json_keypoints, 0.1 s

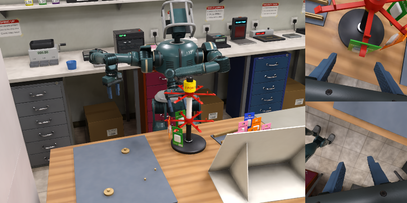R 379 -423 248, -1 1 -100, 70 -72 -1, 46. L 422 -58 153, 51 15 -85, 28 -96 0, 79. Base. Camera 1918 -321 907, -90 7 -42, 9 100 -3
{"right": {"points": [379.5, -423.7, 367.8, 355.4, -399.1, 248.2, 401.7, -446.5, 247.5]}, "left": {"points": [360.2, -75.7, 254.0, 435.8, -105.0, 152.7, 407.7, -10.5, 152.4]}, "base": [0.0, 0.0, 0.000]}

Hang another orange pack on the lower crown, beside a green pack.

{"right": {"points": [379.6, -423.4, 368.0, 355.4, -398.8, 248.3, 401.8, -446.3, 247.6]}, "left": {"points": [337.4, -40.9, 256.4, 412.9, -69.8, 154.9, 384.6, 24.6, 154.8]}}
